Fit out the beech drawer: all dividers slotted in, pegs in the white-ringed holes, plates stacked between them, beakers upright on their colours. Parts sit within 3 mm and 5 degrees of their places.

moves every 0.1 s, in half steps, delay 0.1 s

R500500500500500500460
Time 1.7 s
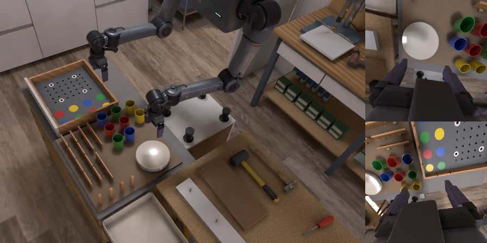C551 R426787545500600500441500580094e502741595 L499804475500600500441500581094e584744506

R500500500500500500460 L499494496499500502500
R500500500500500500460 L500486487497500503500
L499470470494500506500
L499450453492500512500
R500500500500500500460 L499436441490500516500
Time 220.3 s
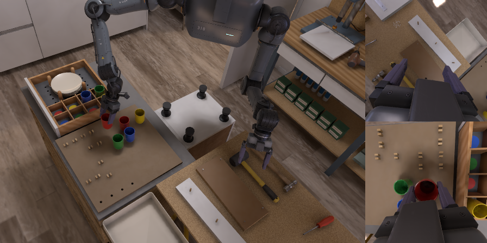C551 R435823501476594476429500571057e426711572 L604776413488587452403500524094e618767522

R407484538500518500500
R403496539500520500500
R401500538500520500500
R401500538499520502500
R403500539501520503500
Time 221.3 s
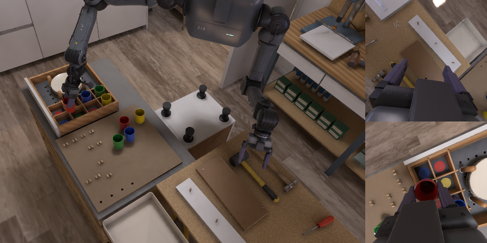C551 R382820523469594486460500592057e424700581 L604776413488587452403500524094e618767522

R415506535502516501500e503516480
R430514527499514502500
R456522517499510502500
R480526510
R492520504
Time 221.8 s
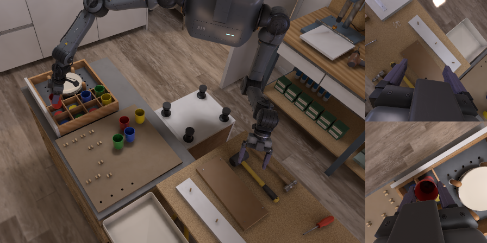C551 R363824530467594490472500596057e425706576 L604776413488587452403500524094e618766522

R497512501
hold
R500500500500502500500
hold
hold
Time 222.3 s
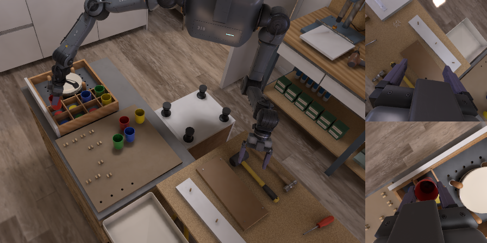C551 R363826531467594490473500596057e426709574 L604776413488587452403500524094e618766522

hold
R500512500
R500526500
R500544500
R498554499500498500500
R501552498
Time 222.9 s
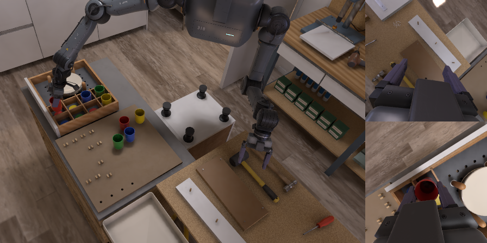C551 R362832531467594491473500596057e427714571 L604776413488587452403500524094e618766522

R498540499
R497528501
R500520500
R500510500
hold
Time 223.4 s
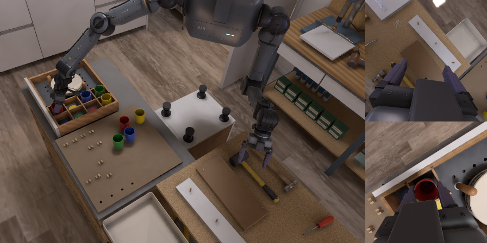C551 R363842531467594490472500596057e432724564 L604776413488587452403500524094e618766522

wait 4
R501500498
hold
hold
hold
R499502497501500498511
hold
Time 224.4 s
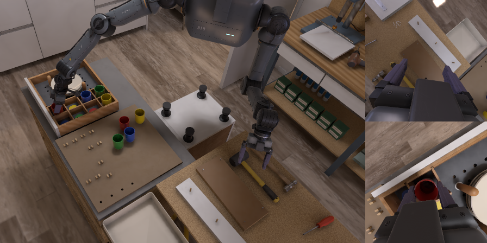C551 R362843531467594490472500596057e433725564 L604776413488587452403500524094e618766522

R501502498500500500500
R502502501
hold
hold
R500492500
